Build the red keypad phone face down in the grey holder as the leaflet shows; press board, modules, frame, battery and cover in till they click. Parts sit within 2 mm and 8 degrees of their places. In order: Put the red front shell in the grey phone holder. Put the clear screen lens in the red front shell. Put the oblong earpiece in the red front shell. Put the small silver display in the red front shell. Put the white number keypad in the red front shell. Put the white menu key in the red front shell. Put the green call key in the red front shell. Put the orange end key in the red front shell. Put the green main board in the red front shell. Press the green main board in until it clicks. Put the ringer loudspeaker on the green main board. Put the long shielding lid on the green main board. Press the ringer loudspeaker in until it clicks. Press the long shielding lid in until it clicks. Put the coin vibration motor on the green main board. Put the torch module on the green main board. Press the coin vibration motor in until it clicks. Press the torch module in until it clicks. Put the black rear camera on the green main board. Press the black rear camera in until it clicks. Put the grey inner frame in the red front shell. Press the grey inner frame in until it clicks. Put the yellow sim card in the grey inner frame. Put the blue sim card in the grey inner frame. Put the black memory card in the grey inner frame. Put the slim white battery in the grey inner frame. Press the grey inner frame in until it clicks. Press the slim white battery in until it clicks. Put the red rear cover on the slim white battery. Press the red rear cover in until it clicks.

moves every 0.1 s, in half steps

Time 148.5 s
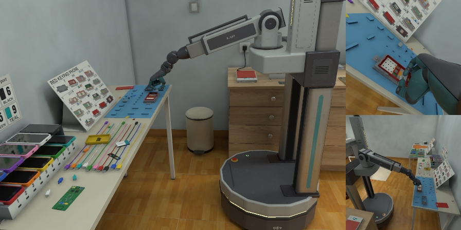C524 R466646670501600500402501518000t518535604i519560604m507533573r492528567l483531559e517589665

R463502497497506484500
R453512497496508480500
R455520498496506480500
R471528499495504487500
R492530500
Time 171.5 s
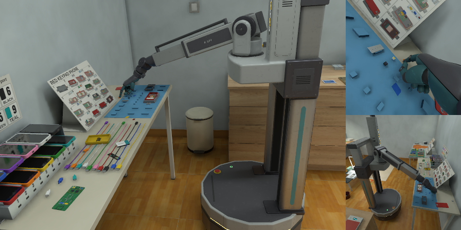C524 R419658690496600499400496491000t533578595i530612615m505529574r492526568l481528565e469602684

R475506517
R475504517i499498501
R477504517
R479504516502500498500i498497501
R486504511i498497502
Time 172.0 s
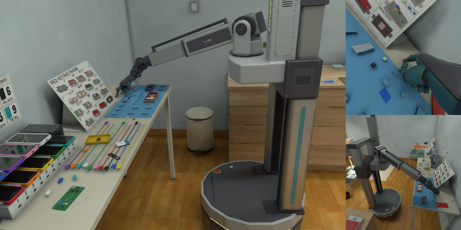C524 R413659694496600499401496491000t533578595i530612615m505529574r492526568l481528565e463602689

Ri498496502
R498502502
hold
Ri499497501
hold
R498502502
R498498502i498496501
R498486509
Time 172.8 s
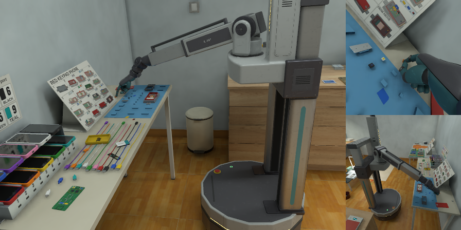C524 R413658694496600499400496491000t533578595i529610616m505529574r492526568l481528565e462602689

R497472519
R497468529i501501500
R498474533i501502500
R498486523i501503499
hold
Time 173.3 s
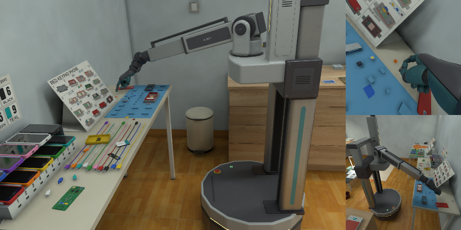C524 R412652701497600500400496491000t533578595i528609616m505529574r492526568l481528565e462596695

R498500500
hold
hold
Rt499493507i498499501m500500501
Rt496470523i494497502m501502504r500501502
Rt491444529i490495503m501503507r500502504l501501501
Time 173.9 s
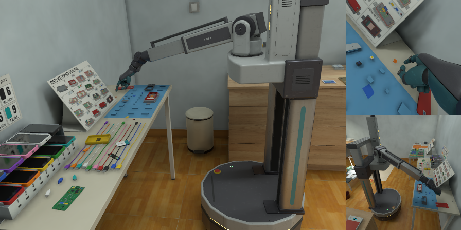C524 R412652701497600500400497491000t531563609i525609617m506530576r492526569l481528565e461596695

Rt487428521i491494502m501506510r499504508l501501502
Rt486437507i493496502m500504507l501503505
Rt489461498m500504506l501502504
hold
Rm500502502r500501501l501501501
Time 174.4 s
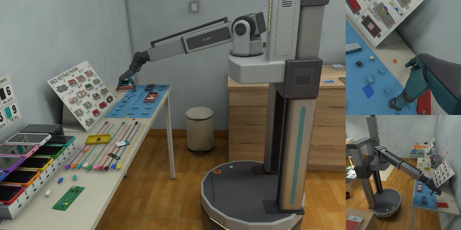C524 R412652701497600500400497491063t515491622i516604618m506536586r491530577l482531569e461596695

R498496500t499501500i499498501r500501501l500502502
R493480497t500505500i499495501
R482466493500496498500t500509500i499492502
R458474484501490496500t500511500i500491503
R434492476501486496500t500510498i500492502
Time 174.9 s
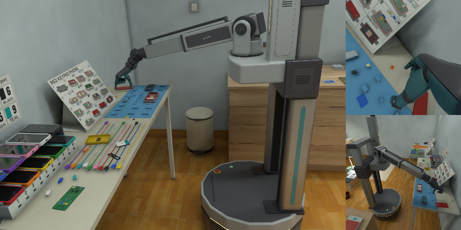C524 R406646698499600500401499486050t515501622i515595621m506536587r491531578l481532570e457591694

R430508475499484496500t500511491i500492498
R441518479500486498500t500511487i500491491
R467526488t501509487i501490486
R489528496500498500500t501509491i501490486
R500516500t501509494i501490491
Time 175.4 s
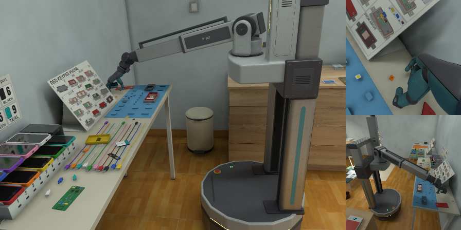C524 R396652695500600500402500478026t516517607i516579607m506536587r491531578l481532570e443595693

Rt501510496i501490496
R500500500t501510498i501490499
Rt501509499i501490499
Rt501503500i501495500
Ri500496500
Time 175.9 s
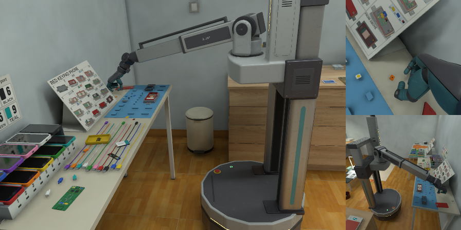C524 R396652695500600500402500478008t518528604i518567605m506536587r491531578l481532570e443596693

Rt500499500i500498500
Rt500501500
Rt499500499l501500500
Rt500502499i501496498m500499498r500500497l501500499
Rt500501500i500499500m500500501r500500499l501500500
Rt500501500i500499499m500500501
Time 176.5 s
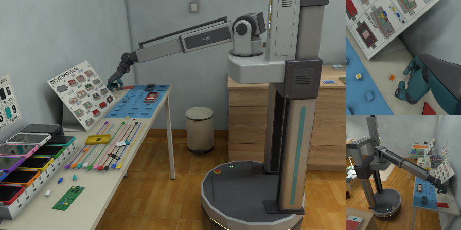C524 R396652695500600500402500478005t517530604i518563604m506536586r491531577l482532570e443596693

R501510494t500501501i500502501r500500501
R505522483t500501500
R506528478
R505526483500502500500
R502524489
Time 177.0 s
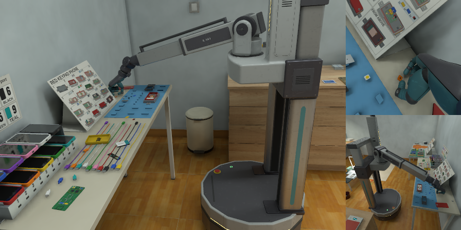C524 R397658691500600500402500479005t517531604i518565605m506536587r491531578l482532570e445601690

R499520496
R500512500
R500504500
hold
Rt500502500i500498500
Rt500505500i500495499
hold
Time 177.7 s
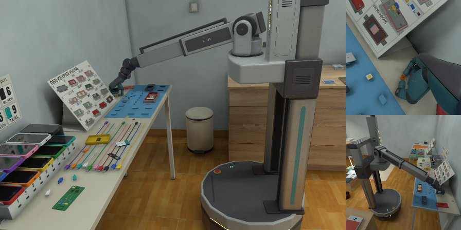C524 R397660690500600500402500479003t517532604i518563605m506536587r491531578l482532570e445603689

Ri500495499
Ri501496499
Rt500499500i500500501
Rt500499499i500499499m500500498r500500498
Rt501502498i501496498m500498496r500499496l501499497
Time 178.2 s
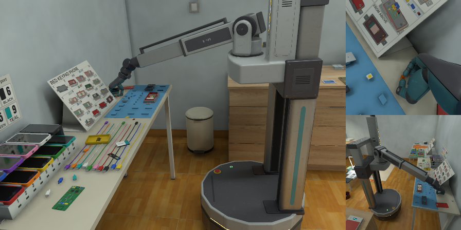C524 R397660690500600500402500479000t517535604i519559604m506536587r491531578l482532570e445603689

Rt501504498m500498496l502499496
Rm500498496r500499496
Ri500496498m500498496r500499496l502499496
R498498500m500498496r500499496l501499496
Rm500499496r500499496
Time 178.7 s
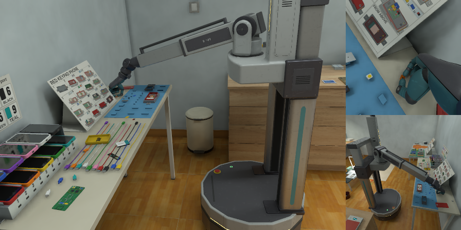C524 R397660691500600500402500479000t518535604i519559604m507533581r492530573l483530564e445603689

R500496500t499503498m500499496r500499496l501500497
R500494502m500499496r500499496
R499490504
R498486509m500500497r500500496l500501499
R495480517
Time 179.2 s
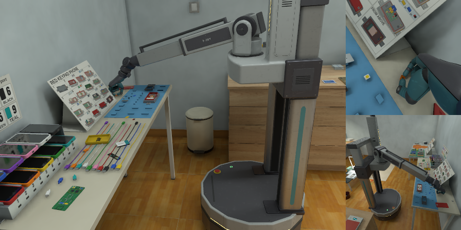C524 R397658692500600500402500479000t518536604i519559604m507532575r492529569l484530560e444601690

R496480521
R496488513m500501498r500500497l501500500
hold
hold
R500494500
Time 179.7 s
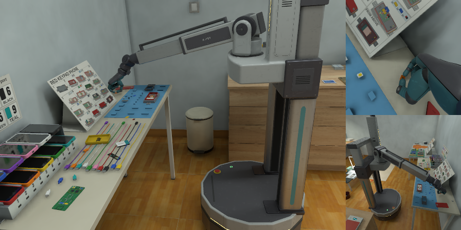C524 R396655694500600500402500479000t518536604i519559604m507533573r492529567l483531559e444598693

R506468497500496500500
R517446493500488500500
R551460478502470500500
R582484462500450500500
R595496455500442498500
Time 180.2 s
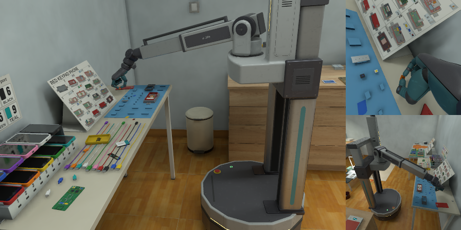C524 R407647690500600501409500458000t518536604i519559604m507533573r492529567l483531559e452591692

R597500455500440498500
R597500455498438498500
R597502455497438496500
R597502455499438496500
R597504455499440496500
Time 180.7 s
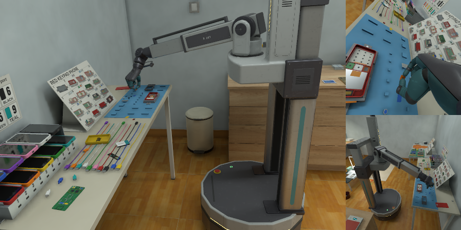C524 R434646677499600501447501415000t518536604i519559604m507533573r492529567l483531559e466590690

R595508455497442496500
R586516461497446496500
R552530476499466496500
R517540491499486496500
R502530498
